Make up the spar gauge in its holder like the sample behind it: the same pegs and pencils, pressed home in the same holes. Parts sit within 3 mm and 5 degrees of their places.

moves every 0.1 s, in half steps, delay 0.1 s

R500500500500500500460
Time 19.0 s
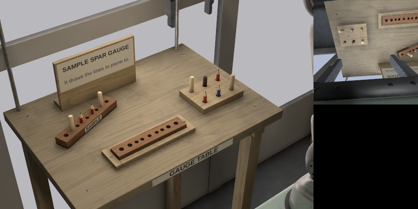C537 R520646533500600500419500441110e582600469

R502520501500500500460
R505550503500500500460
R507576507500500500462
R509594509
R509602509
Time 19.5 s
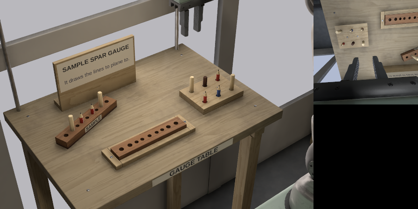C537 R521662534500600500419500441032e583600468

R508604506
R506604505
R505602503
R503588502
R500570500
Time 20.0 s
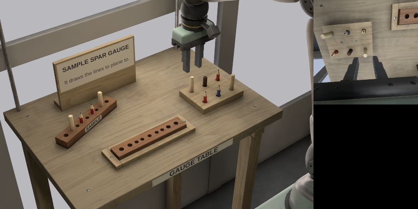C537 R523690536500600500419500441032e580601473

R500550500
R500536500
R500520500
hold
hold
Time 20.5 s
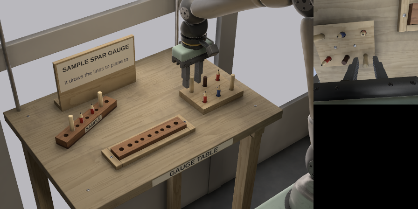C537 R523699536500600500419500441032e578602475

R500500500500500500468
hold
hold
hold
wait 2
R500468500
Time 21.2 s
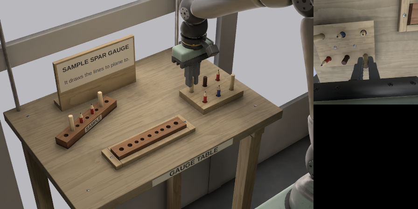C537 R523699536500600500419500441011e578602475

R496438495
R476434465
R452446436
R445464426
R446484427
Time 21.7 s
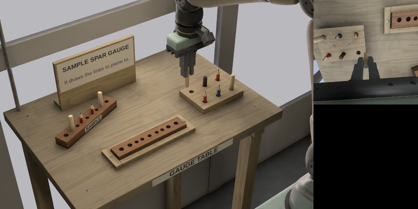C537 R516684526500600500419500441011e580600468

R445496426
R445500426
R446502427
R446504427
R446504427
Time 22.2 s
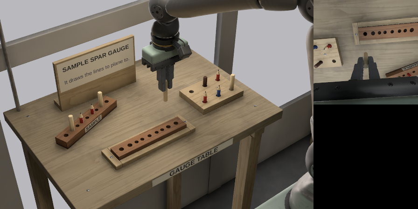C537 R501684506500600500419500441011e577600465

R445506429
R445508429
R446512427
R448518428
R452522436
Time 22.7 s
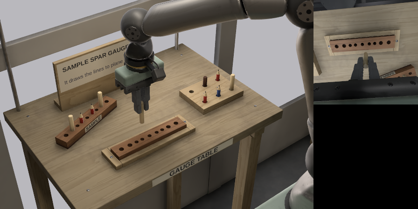C537 R485686485500600500419500441011e569602465

R471524462
R491524489
R500516500
hold
hold
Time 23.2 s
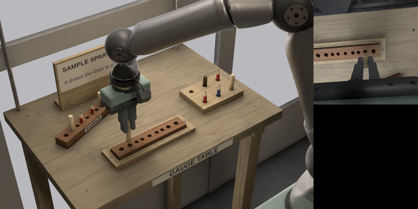C537 R480692478500600500419500441011e565604465

R503508500
R503516500
R502520501
R502520501
R500524500
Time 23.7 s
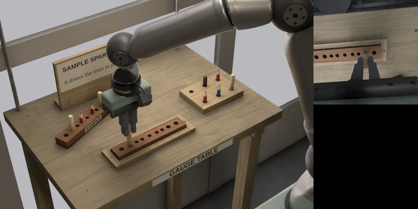C537 R481695478500600500419500441011e564604465

R500526500
R500526500
R503526500
hold
hold
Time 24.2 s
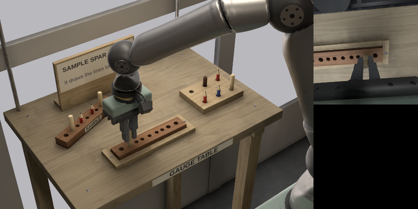C537 R481699478499600500419500441011e563604466

R500510500
R500504500
hold
hold
R500504500500500500510
hold
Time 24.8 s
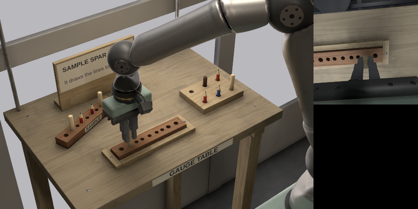C537 R481699478500600500419500441013e563605466

hold
hold
R500472500
R500426500
R518416516
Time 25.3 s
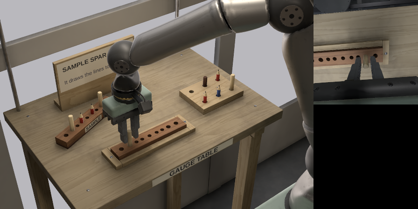C537 R481695478500600500419500441021e565604465

R548446542
R569476562498500499509
R576490569
R577498570
R580500570
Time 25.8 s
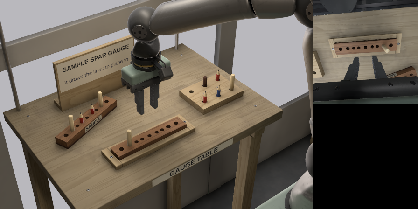C537 R496684492500600499419499441030e579599462

R579502569
R577506570
R577510570
R577512568
R574520565
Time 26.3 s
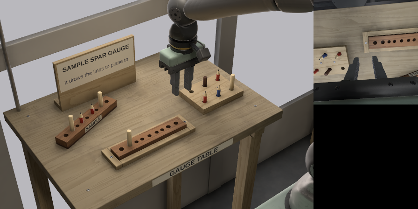C537 R518685512500600499419499441030e587598460

R571534563
R552550547
R522564521
R502562504
R500544500
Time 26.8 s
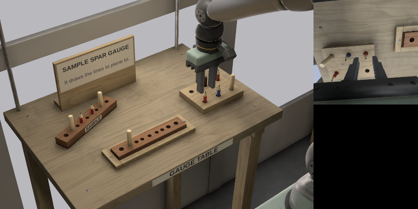C537 R531698524500600499419499441030e585599465

R500522500
R500508497
hold
R500500500
hold
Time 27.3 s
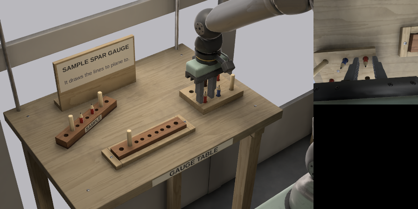C537 R531703524500600500419500441030e584599466

R500500500500500500470
hold
hold
hold
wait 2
R499460502
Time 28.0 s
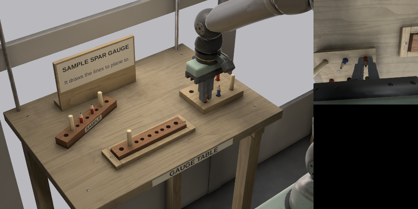C537 R531703524500600500419500441009e584599466

R495426497
R469436468
R436464442
R421482428
R419494424
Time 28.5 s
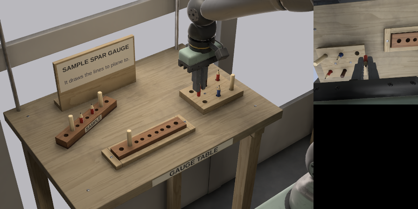C537 R522690515500600500419500441009e586598461

R419500424
R419502424
R419506424
R419510427
R426516432
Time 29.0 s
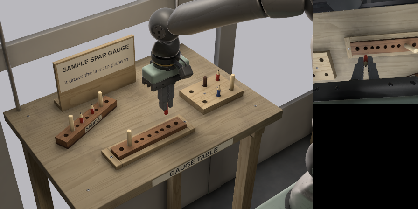C537 R499690494500600500419500441009e576600463

R439524441
R465528467
R490524490
R502514501
hold
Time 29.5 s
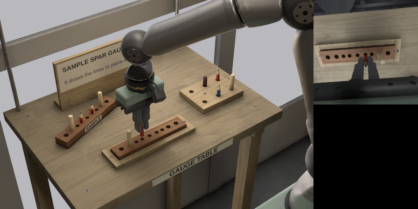C537 R489696484500600500419500441009e569602465

hold
hold
R499504502
R499510502
R500516500
R500520500
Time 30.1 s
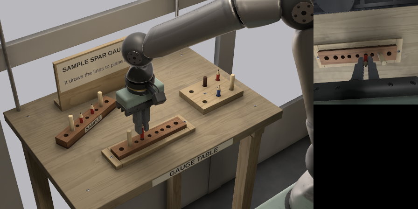C537 R488698484500600500419500441009e569603465

R500524500
R500526500
R500522500
R500516500
R501518498
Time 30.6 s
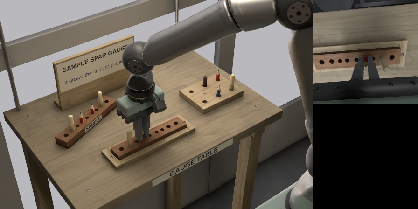C537 R488703484500600500419500441009e567603466

hold
R500508500
R500502500
hold
R500502500
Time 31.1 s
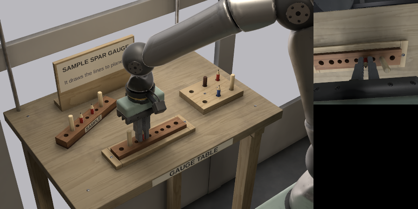C537 R488703484500600500419500441009e567603466

hold
hold
R500502500500500500510
hold
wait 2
R500488500
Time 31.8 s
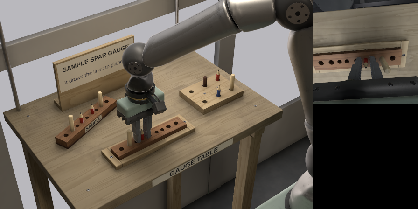C537 R488704484500600500419500441019e567603466

R500468500
R500466500
hold
hold
R500500500500500500481
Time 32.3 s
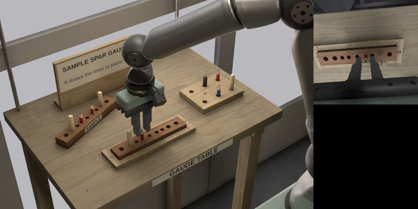C537 R488698484500600500419500441019e569603465

hold
hold
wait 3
R500506500
R500510500
R500520500
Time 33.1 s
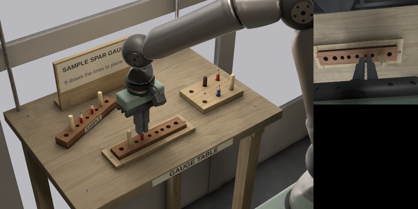C537 R488698484500600500419500441005e569602465

R500528500
R500528500
R500526500
R500516500
R500506500
R500502500
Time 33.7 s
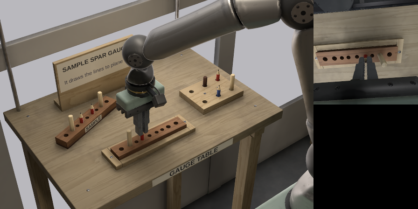C537 R488699484500600500419500441006e569603465

hold
hold
R500502500500500500513
hold
hold
hold
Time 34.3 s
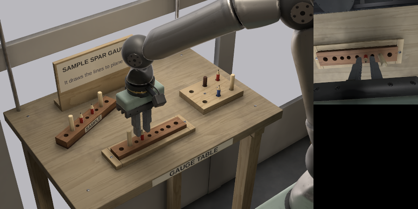C537 R488699484500600500419500441019e569603465

R500478500
R500440500
R514430518
R539452548
R557474568500500500511
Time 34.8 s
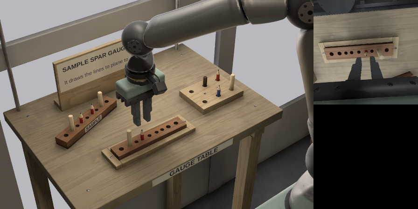C537 R491688487500600500419500441019e575601463

R562486574
R563492577
R563496577
R564498575
R563500577
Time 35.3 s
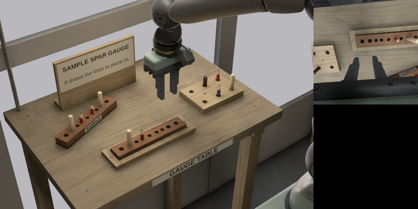C537 R508684508500600500419499441030e582599463

R563500577
R563502577
R563506577
R563508577
R564510575
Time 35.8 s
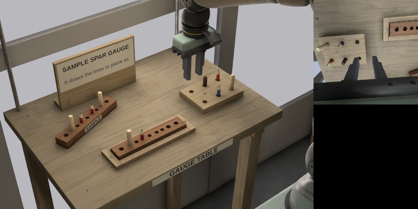C537 R526685530500600500419499441030e584599467

R562514574
R559524572
R554540566
R538550547
R516556522
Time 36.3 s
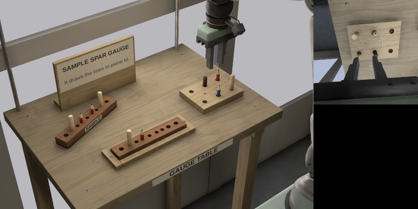C537 R542693549500600499419499441030e583602476

R502550504
R500538500
R501522498
hold
hold
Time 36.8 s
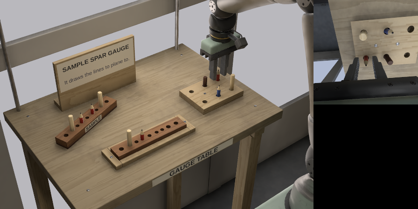C537 R543703551500600500419500441030e581603480

hold
hold
R500500500500500500470
hold
hold
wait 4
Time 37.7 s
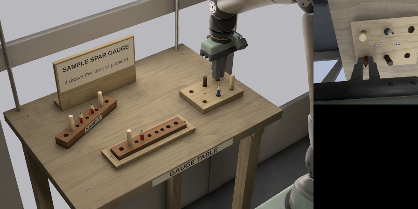C537 R543703551500600500419500441009e581603479

hold
hold
hold
R500470500
R495438497
R481430474
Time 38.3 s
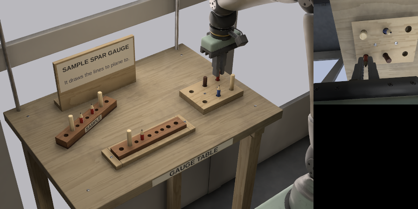C537 R543696550500600500419500441009e582602477

R463438452
R447456433
R440476422
R436490417
R437496416
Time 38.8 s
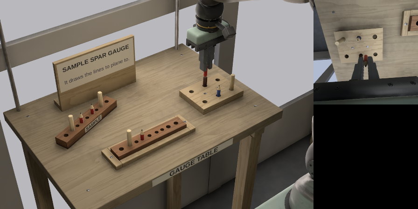C537 R529686531500600500419500441009e585599466

R436502417
R436506417
R436510417
R438512418
R438516418
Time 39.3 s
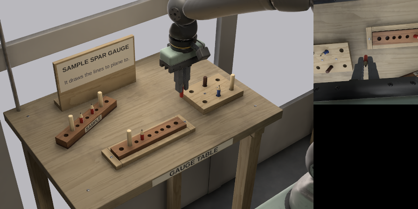C537 R511687508500600500419500441009e583599462

R438518418
R443526425
R453530439
R473530466
R491526489
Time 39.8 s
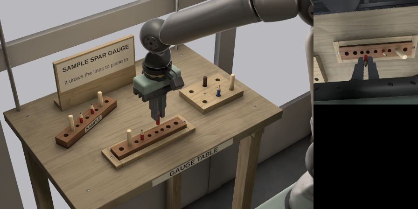C537 R497695490500600500419500441009e576600463

R501514498
R502504501
hold
hold
R500504500
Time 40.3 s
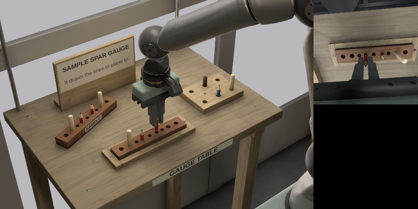C537 R498696490500600500419500441009e575600463

R499510502
R499516502
R502520501
R500524500
R500528500
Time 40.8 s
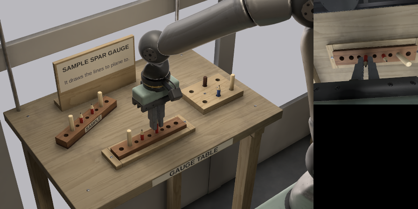C537 R497701491500600500419500441009e574601465

R501522498
R501516498
hold
hold
R501508498
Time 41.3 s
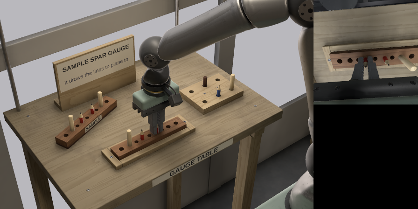C537 R497703491499600500419500441009e573601465

R500502500
hold
hold
R500502500500500500510
hold
hold
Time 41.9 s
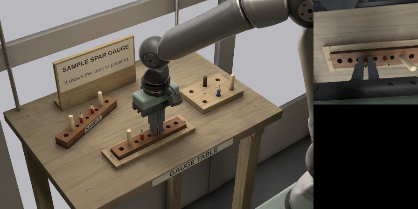C537 R497703491500600500419500441019e573601465

hold
R501474498
R500428500
R513410512
R540430534
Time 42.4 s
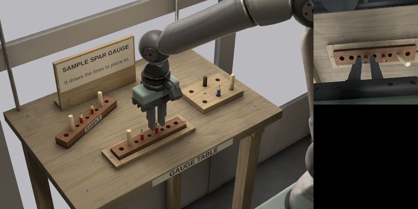C537 R498693491499600500419500441019e578600462

R559454552500500500513
R566468559
R569478562
R573482562
R573486562
